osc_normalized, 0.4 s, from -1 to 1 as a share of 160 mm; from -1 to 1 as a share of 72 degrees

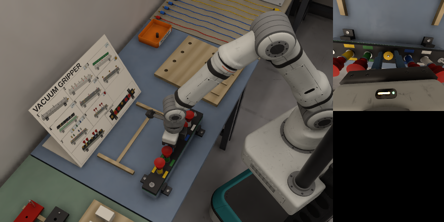R 292 418 77, 0 1 -100, 63 -78 0, 33. Base. Camera -238 788 1177, 49 -32 -81, -54 -84 0

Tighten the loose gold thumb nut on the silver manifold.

[0.001, 0.003, 0.004, -0.006, -0.001, 0.653, 0.41, 0.000, 0.000, 0.000]
